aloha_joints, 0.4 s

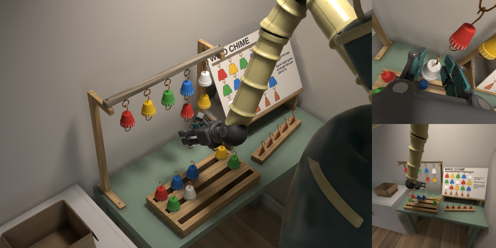R joints 116 7 23 119 11 57 -28, 755 -51 233, 81 13 -58, 15 -99 0, 45. Torso joints 826. Camera -308 685 1403, 63 -42 -66, -55 -83 1
[2.018, 0.130, 0.399, 2.071, 0.198, 0.993, -0.496, 0.40, 0.826]

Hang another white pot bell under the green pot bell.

[2.124, 0.074, 0.446, 2.020, 0.338, 0.874, -0.546, 0.32, 0.825]
